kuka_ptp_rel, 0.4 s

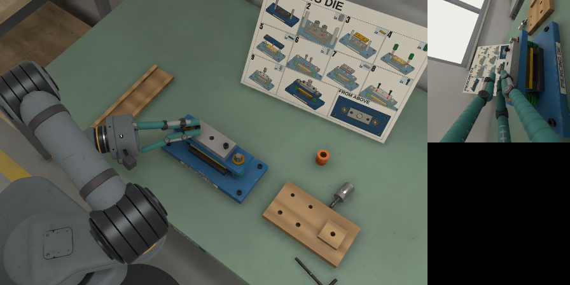R joints 40 -119 66 115 -92 101 0, 464 8 128, 76 -64 -10, -60 -63 -50, 16. Torso joints 781. Camera 111 -365 970, 36 32 -88, 61 -79 -4

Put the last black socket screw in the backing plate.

PTP_REL {A1 -0.23, A2 0.34, A3 0.39, A4 -0.37, A5 -0.16, A6 0.47, A7 0.08}
GRIP(25.8)
